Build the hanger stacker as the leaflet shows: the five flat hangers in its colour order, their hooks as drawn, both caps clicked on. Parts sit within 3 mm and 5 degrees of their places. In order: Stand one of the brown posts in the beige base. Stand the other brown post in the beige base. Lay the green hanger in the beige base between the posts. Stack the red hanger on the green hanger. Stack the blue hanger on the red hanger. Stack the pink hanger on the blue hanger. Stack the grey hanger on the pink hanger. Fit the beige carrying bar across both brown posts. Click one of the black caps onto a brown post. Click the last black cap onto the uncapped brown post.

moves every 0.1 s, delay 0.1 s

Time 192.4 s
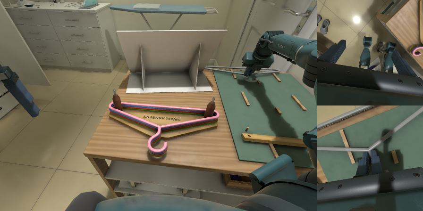C543 R613598415510592538597499476008e594538320 L426551292500600500592500540110e378508236 E476543

R523467482
R522469471
R513473463502499501500
R504480455503499500500
R496485450503499500500
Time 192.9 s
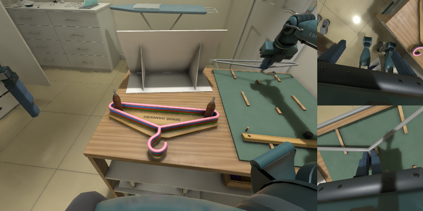C543 R622581403510591540597499477008e609533306 L426552292500600500592500540110e378508236 E476543

R492487447504499500500
R491487446504499500500
R488488447504498500500e513535455
R485488448503498500500e507534459
R478488451503499500500e503528464
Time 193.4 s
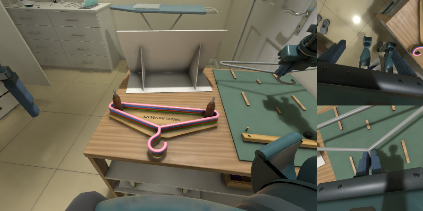C543 R619573375511587547598499479008e624549277 L426551292500600500592500540110e378508236 E476543

R471488454503499500500e501520470
R462490461503499500500e500513478
R455492469502498500500e499507490
R449494480501499500500e500498504
R445496489e501488518
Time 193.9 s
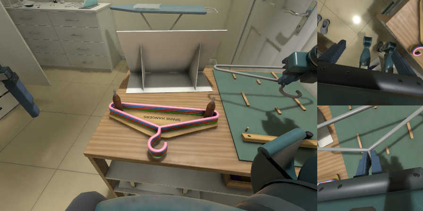C543 R602568352511584553598500481008e624560263 L426552292500600500592500540110e378508236 E476543

R442498496e500480530
R442499501
R443499502
R443500501
R443500498
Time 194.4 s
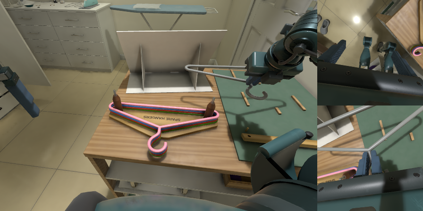C543 R572566349511584553598500480008e623548279 L426552292500600500592500540110e378508236 E476543

R444500495
R444500491
R445501487500500500500e465462544
R446502483
R448501479501500500500
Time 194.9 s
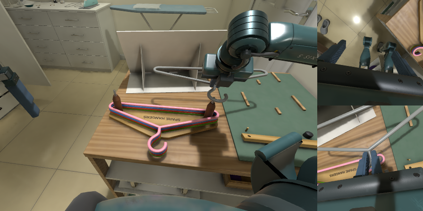C543 R541567345511584553598500481008e609528304 L426552292500600500592500540110e378508236 E476543

R449502475
R451503472e443472530
R452504470e438473524
R452503470
R457503473
